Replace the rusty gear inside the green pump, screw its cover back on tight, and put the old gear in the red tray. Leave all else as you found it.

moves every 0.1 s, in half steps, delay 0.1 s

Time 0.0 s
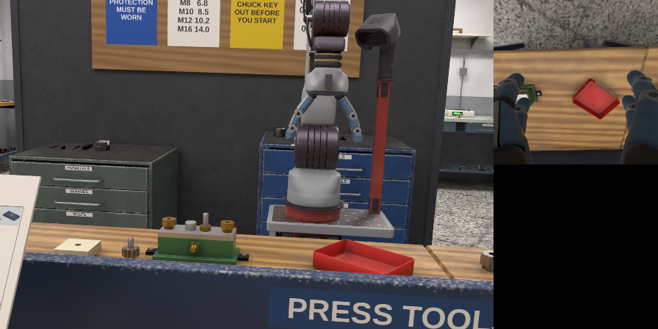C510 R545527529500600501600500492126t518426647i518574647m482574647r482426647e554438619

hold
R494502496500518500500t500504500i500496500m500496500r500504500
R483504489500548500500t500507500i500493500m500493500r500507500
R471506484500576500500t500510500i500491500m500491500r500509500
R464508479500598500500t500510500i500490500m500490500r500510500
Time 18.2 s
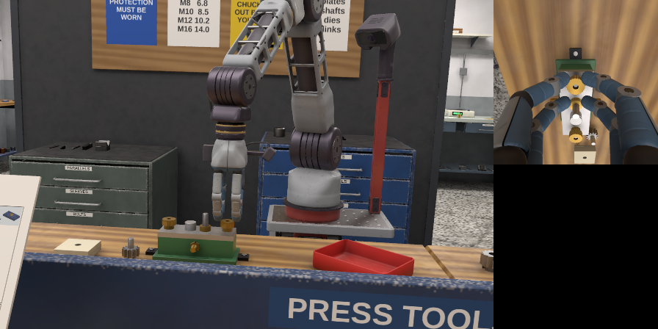C510 R495564496500600500484500401014t518485647i518515647m482515647r482485647e531449566

R500500500500618500500
R500500500500616500500
R500500500500616498500
R500500500498616500500
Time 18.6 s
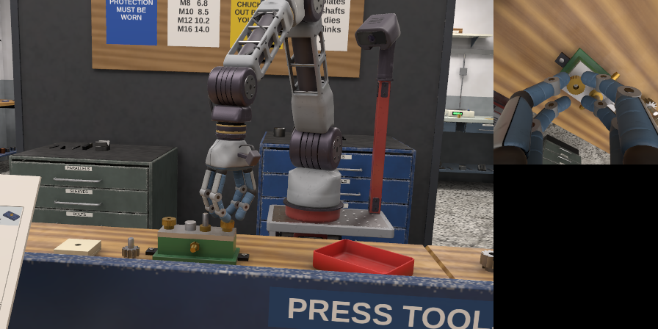C510 R495564496500600500414500449014t518485647i518515647m482515647r482485647e531449566

R500500500498616500500
R500500500500616500500
R500500500500618500500
R500500500500618500500
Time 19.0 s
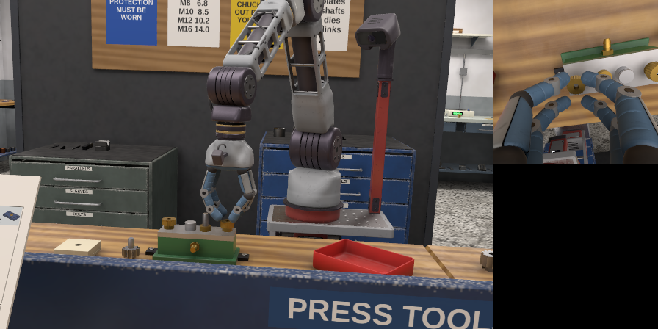C510 R495564496500600500406500533014t518485647i518515647m482515647r482485647e531449566

R500500500500616500500
R500502500500616500500
R500502500498614500500
R500510500498596500500
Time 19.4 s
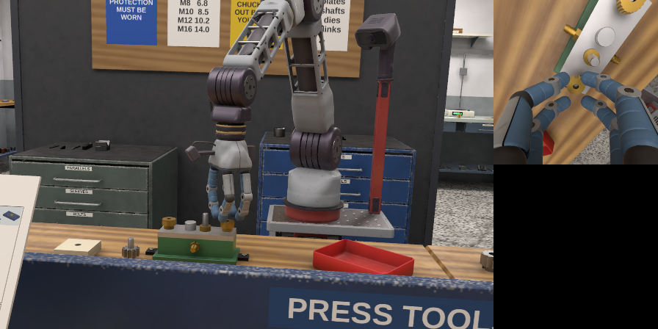C510 R495564496500600500465499594014t518485647i518515647m482515647r482485647e531449566

R500518500500572500500
R500520500500548500500
R500516500500528500500
hold
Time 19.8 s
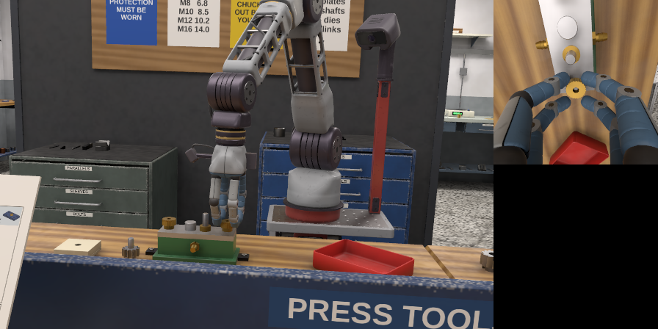C510 R495567496500600500521500598014t518485647i518515647m482515647r482485647e530450565

R500502500500502500500
hold
hold
R500502500t500502500i500498500m500498500r500502500
Rt500506500i500494500m500494500r500505500
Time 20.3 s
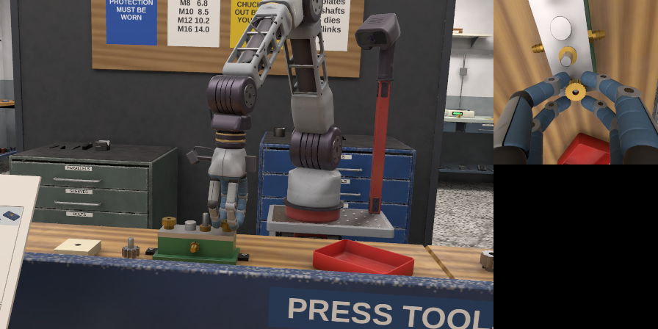C510 R495568496500600500526500597014t518485647i518515647m482515647r482485647e530450564

R500502500500498500500r500505500
R500500500500496500500t500506500i500494500m500494500r500505500
R500500500500494500500t500500499i500499500m500494500r500505500
R500500500500490500500r500506499
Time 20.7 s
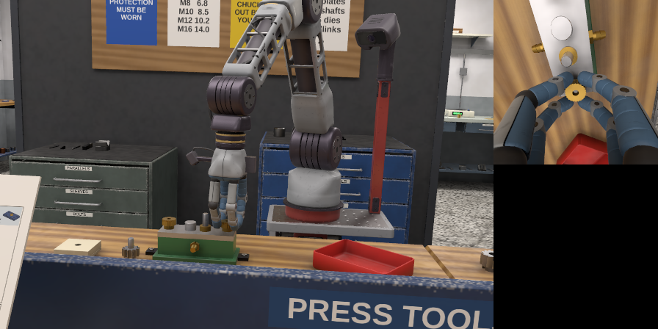C510 R495568496500600500524500597004t519490647i518510647m482510647r482489647e530450564

R500500500500474500500t500505498i500494497m500495497r500504498
R500500500500454500500t500511496i500485493m500488493r500511494
R500500500500426500500t500514495i500481491m500483491r500516492
R500498500500402500500m500485492
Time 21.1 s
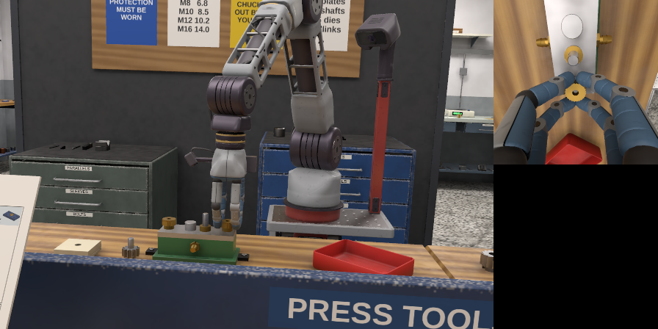C510 R495568496500600500510500600001t519492646i518509647m482507647r482492646e530450564

R500498500500392500500r500514493
R500498500500390500500t499510495i500483492m500484492r500515492
R500498500500388500500t499512494i500481491m500482491r500517491
R500498498500388500500t499513493i500479489m500480489r500519490
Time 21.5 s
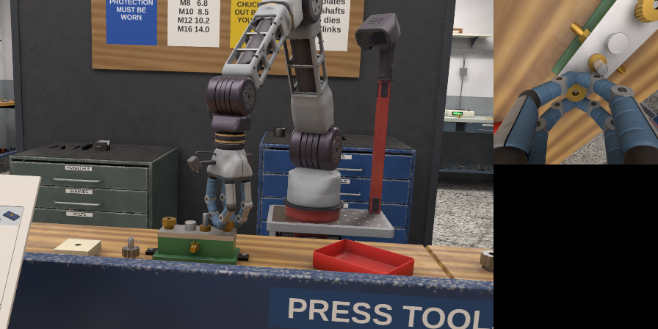C510 R495568496500600500434500575000t519495646i518507646m482505646r482494646e530450564

R500498500500390502500
R502498500500390502500t499514493i500478488m500479488r500520489
R502498500502388500500
R500498500502388500500t499512494i500480490m500481490r500518491
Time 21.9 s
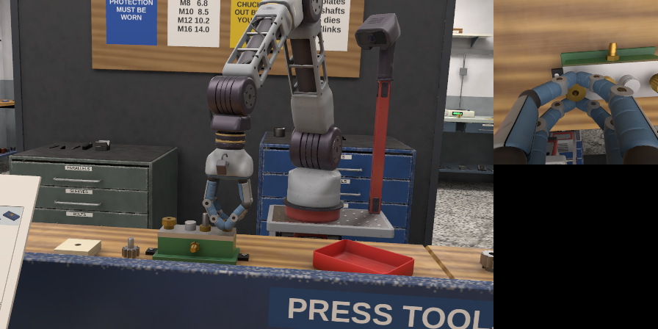C510 R495568496499600500400500502000t519496646i518506646m482505646r482494645e530450564

R500498500500390500500t499513493i500478488m500479488r500520489
R502498500500390500500
R502498500502388500500t499511494i500481490m500482490r500517491
R502498500502388500500t499513493i500479489m500480489r500519490
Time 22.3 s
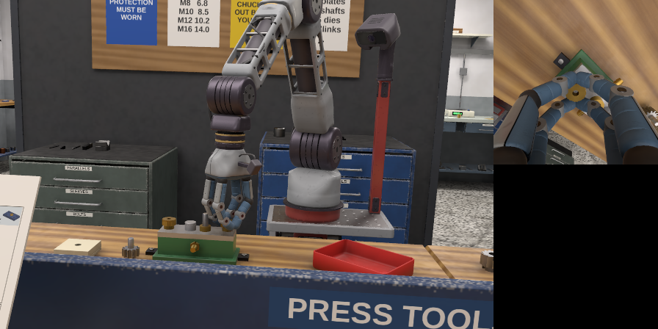C510 R495568496500600500431500428000t519496646i518507646m482505646r482494645e530450564

R502498500500390500500t499514493i500478488m500479488r500520489
R502498500500390500500
R500498502502390500500r500521489
R500498500502388500500i500479489
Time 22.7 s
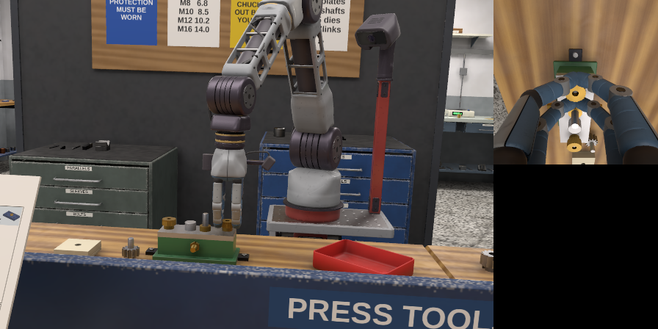C510 R495568496500600500507500400000t519499644i518505645m482505646r482494645e530450564

R502498500500388500500
R502498502500390500500m500478488
R500498502500390500500
R500498500500388502500i500479488
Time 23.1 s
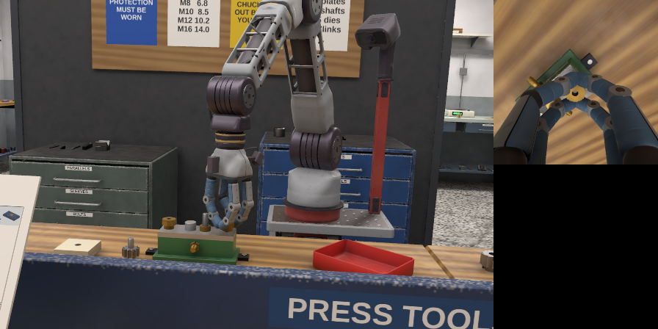C510 R495568496500600500578500437000t519499645i518505646m482505646r482494646e530450564

R500498500500388502500
R500498500500390500500
R500498500502390500500
R500498500500392502500
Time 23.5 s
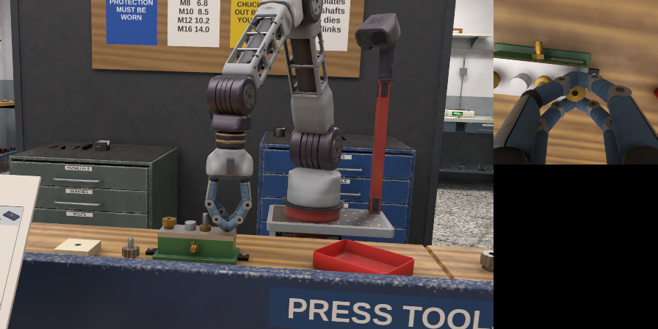C510 R495568496500600500600500505000t519499645i518505646m482504646r482494646e530450564

R500498500500408500500
R500498500500430500500
R500498500500460500500t499507497i500485493m500485493r500515493
Rt499507496i500484492m500484492r500516492
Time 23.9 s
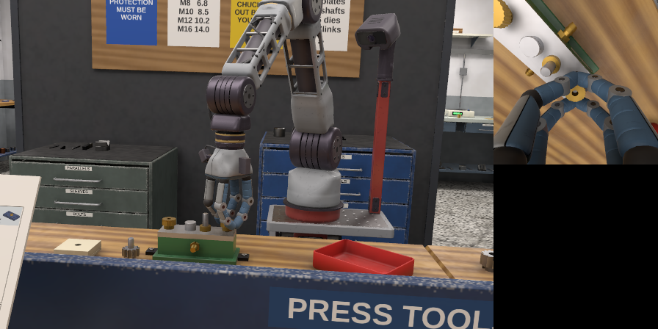C510 R495568496500600500567500574000t520499645i518505646m482504646r482494646e530450564

R500498498500498500500i500485492
Rt499507496m500484492
Rr500515493
R500498500500502500500t499502498i500491495m500490495r500510495
R500496500500506500500t499493501i500501499m500501499r500500499
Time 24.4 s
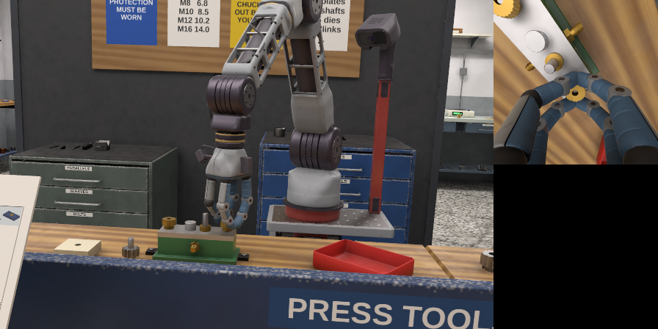C510 R495568496500600500562500578000t520499644i518505646m482505646r482493646e530450564

R500494498500510500500t499488502i500509500m500509500r500493500
R500488498500516500500t499487502i500511501m500510500r500492500
R500480500500534500500t499490502i500511501m500509500r500492501
R500480500500558500500i500507501m500504501
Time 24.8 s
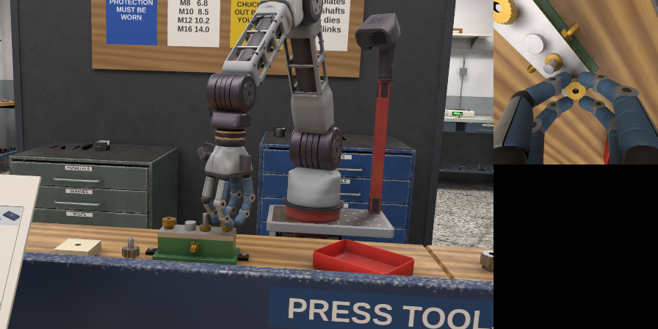C510 R495566496500600500570500571011t519486646i518513646m482513646r482487646e530450565

R500486500500584500500t500500501i500501500r500499500
R500494500500604500500t500502500m500499500r500501500
R500498502500614500500i500498500
R500500500500618500500
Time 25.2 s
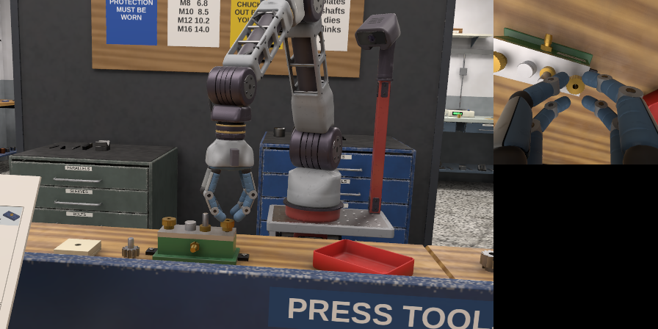C510 R495564496500600500597500523016t518484647i518516646m482516647r482485646e531449566

R500500500498618500500
R500500500498616500500
R500498502500616498500
R500500500500616498500
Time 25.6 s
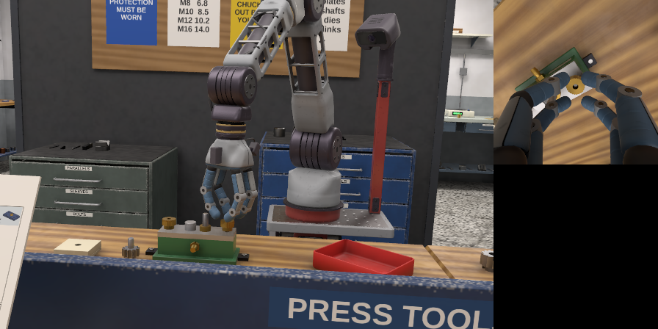C510 R495564496500600500580500440014t518485647i518515647m482515646r482485646e531449566

R500500500500616500500
R500500500500618500500
R500500500500618500500
R500500500498616500500
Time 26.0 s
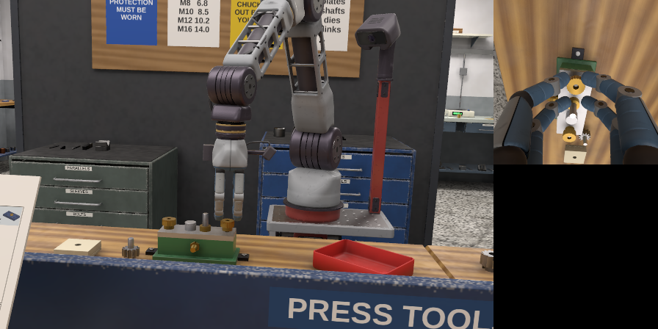C510 R495564496500600500495500400014t518485647i518515647m482515646r482486646e531449566

R500500500498616500500
R500500500500616500500
R500502500500616498500
R500500500498618500500
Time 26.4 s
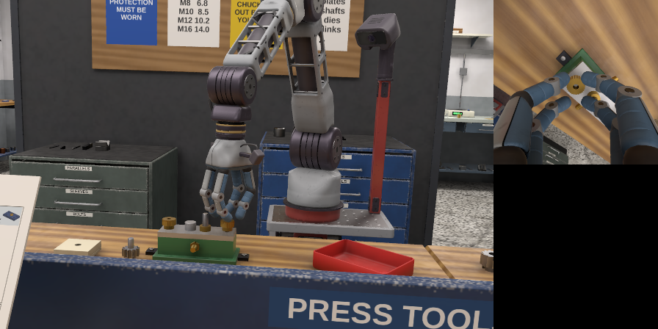C510 R495564496500600500420500439014t518485647i518515647m482515646r482486646e531449566

R500500500500618500500
R500500500500616500500
R500500500500616500500
R500498500498616500500
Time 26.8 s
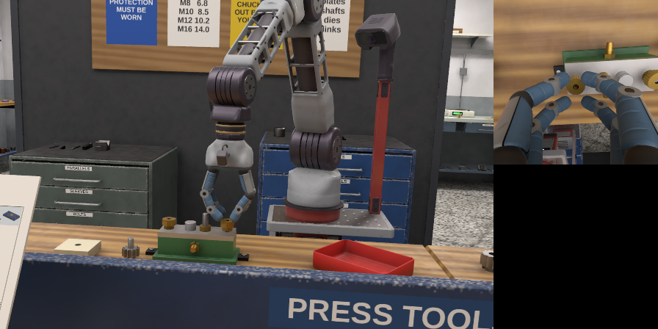C510 R495564496500600500401500512014t518485647i518515647m482515646r482486646e531449566

R500500500498616500500
R500500500500618500500
R500502500500618498500
R500504500500612500500
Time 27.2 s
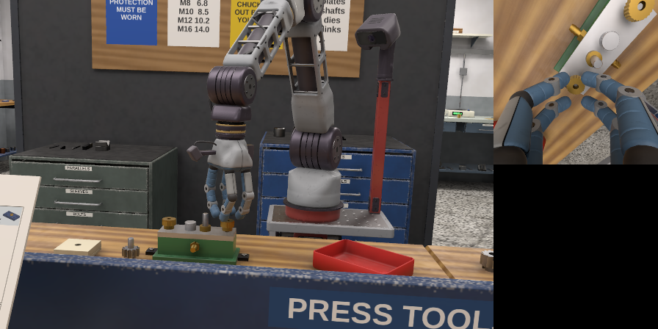C510 R495564496500600500445500584014t518485647i518515647m482515646r482486646e531449566

R500510500500594500500
R502518500500574500500
R500520500500548500500
R500516500500526500500
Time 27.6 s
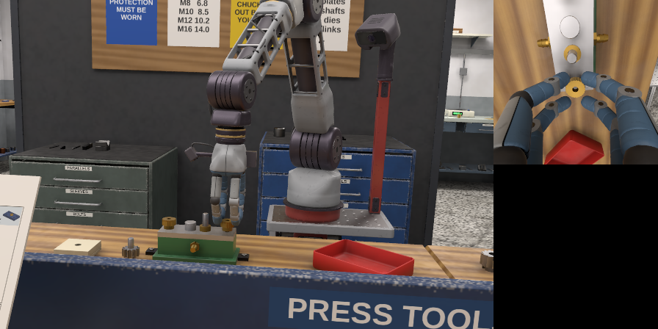C510 R495566496500600500513500599014t518485647i518515647m482515646r482486646e530449565

R500508500500512500500
R500502500
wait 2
Rt500504500i500497500m500497500r500503500
R500500500500498500500t500506500i500495500m500495500r500504500
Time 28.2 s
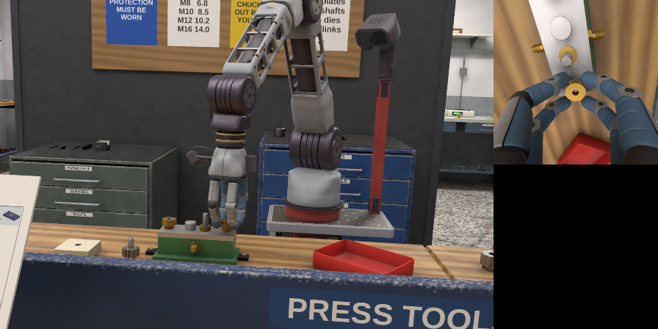C510 R495568496500600500525500597014t518485647i518515647m482515646r482486646e530450564

Rt500506500i500495500r500504500
R500500500500498500500t500501499i500495500m500495500r500505500
R500500500500494500500t500500499i500499500m500495500r500505500
R500500500500488500500m500495500r500505500
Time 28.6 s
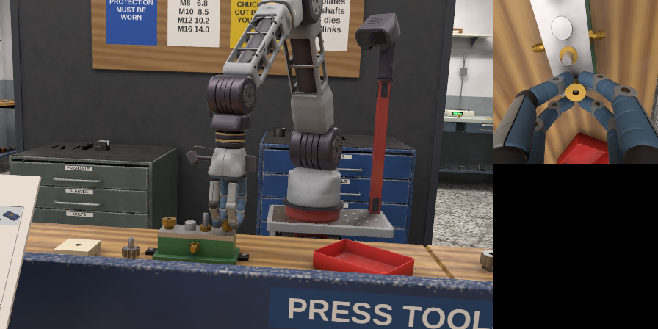C510 R495568496500600500524500597005t518490647i518511647m482511647r482489646e530450564

R500500500500474500500i500498499m500499499r500501499
R500500500500454500500t500507497i500489495m500491495r500509495
R500500500500426500500t500512495i500482492m500485492r500515492
R500500500500402500500m500485493r500515493
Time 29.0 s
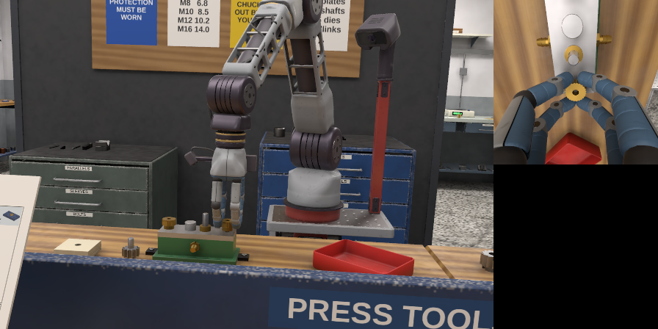C510 R495568496500600500510500600005t519490646i518510647m482508646r482492647e530450564

R500498500500392500500
R500498500500390500500t499509496i500484493m500485493r500515493
R500498500500390500500t499511495i500482491m500483491r500517491
R500498500500388500500t499512494i500480490m500481490r500520490
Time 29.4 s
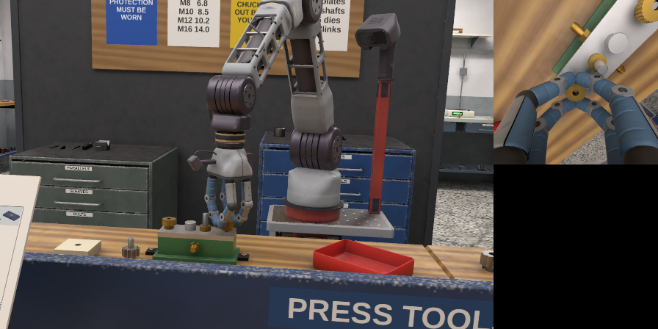C510 R495568496500600500433500575000t519493645i518507646m482506645r482494645e530450564

R500498500500388500500t499508496i500486493m500486493r500514493
R500498500500390500500t499510495i500483492m500484492r500516492
R500498500500390500500t499511494i500481490m500482490r500518490
R500498500500390500500t499513494i500479489m500479489r500521489
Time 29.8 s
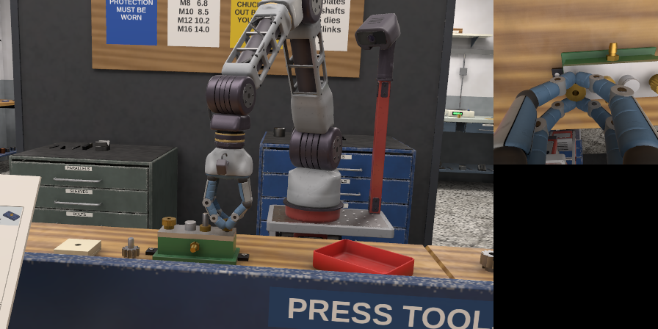C510 R495568496500600500401500511000t519494645i518506646m482506645r482494645e530450564

R500498500500388502500
R502498500500388502500
R502498500500390500500t499510495i500482491m500482491r500518491
R500498500502390500500t499512494i500480489m500480489r500520489
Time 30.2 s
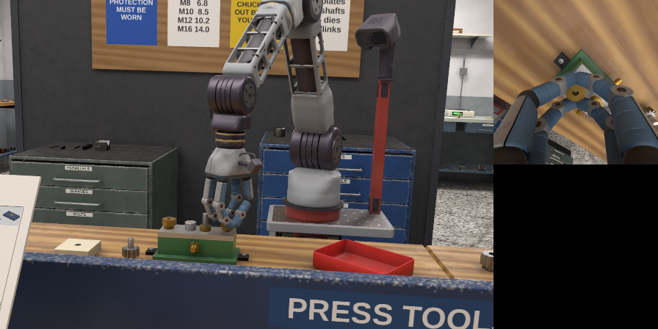C510 R495568496500600500424499435000t519495645i518506646m482506646r482495645e530450565

R500498500502388500500t499513493i500479488m500479488r500521488
R500498500500388500500
R500498500500390500500
R500498500500390500500r500521489
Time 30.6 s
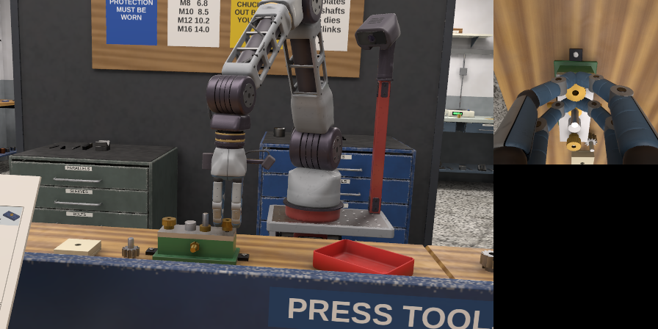C510 R495568496500600500508500400000t519495645i518506646m482506646r482495645e530450564

R500498500500390500500
R500498502500390502500
R500498502500388502500
R500498500502388500500
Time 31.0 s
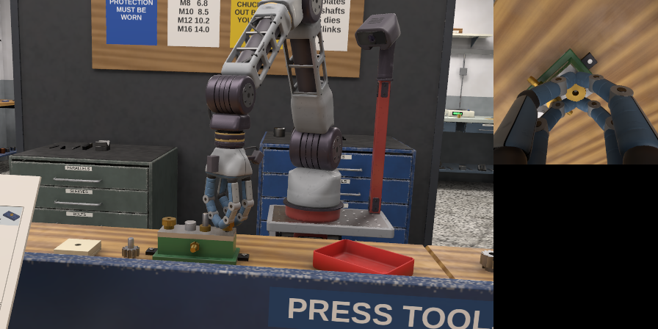C510 R495568496500600500578500437000t519495645i518506646m482506646r482495646e530450565

R500498500502390500500
R500498500500390502500
R500498500500388502500
R500498500500392500500
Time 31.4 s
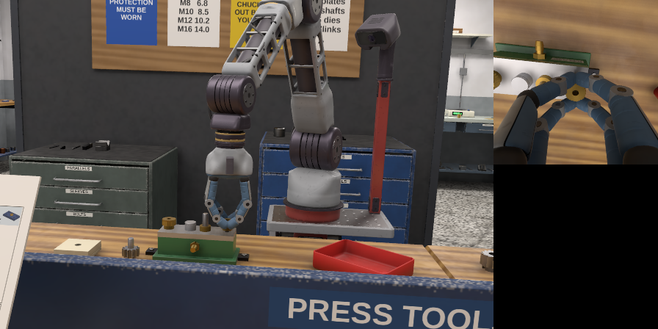C510 R495568496500600500599500515000t519495645i518506646m482506646r482495646e530450564

R500498500500408500500
R500498500500430500500t499510495i500482491m500482491r500518491
R500498500500460500500
Rt499508496i500485493m500485493r500515493
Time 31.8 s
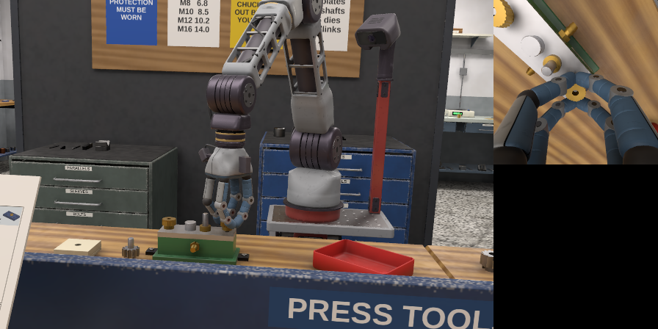C510 R495568496500600500567500574000t519495645i518506646m482506646r482495646e530450565

hold
hold
R500498500500502500500t499507497i500487494m500487494r500513494
R500498500500504500500t499501499i500495497m500495497r500504497
